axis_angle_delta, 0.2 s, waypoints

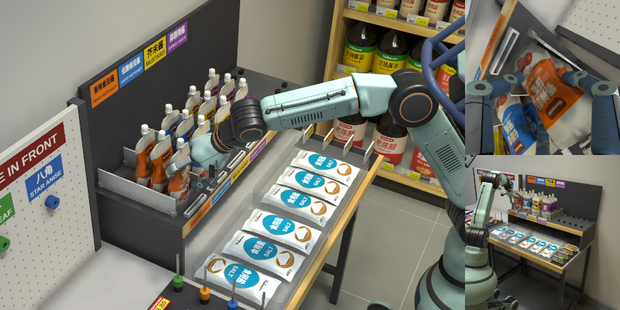R 624 263 267, 61 5 -79, 78 7 62, 64, tips 0 -39 147, 34 21 146, -34 21 146. Base. Camera 9 1290 1214, 34 -72 -60, -89 -46 4

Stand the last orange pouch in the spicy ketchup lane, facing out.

position: -0.1 0.0 -0.1; gripper: 7.3; thumb: 0.0 -0.6 0.0; index: 0.7 0.3 0.0; middle: -0.6 0.3 0.0
base: 0.0 0.0 0.0
